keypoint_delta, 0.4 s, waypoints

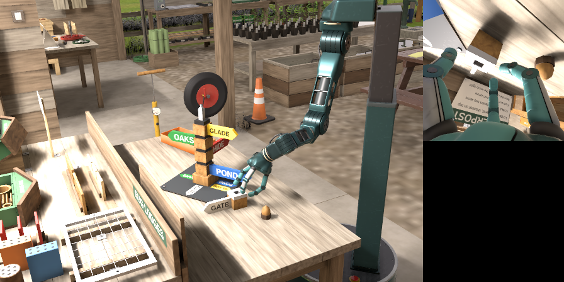R 93 815 1490, -52 82 -24, 42 0 -91, 66, tips 0 -80 153, 19 11 153, -19 11 153. Base. Camera 892, -2 38 93, 100 5 0

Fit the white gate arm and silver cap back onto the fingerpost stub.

R480550497502499497497499504i500500500m500500500 B500500500
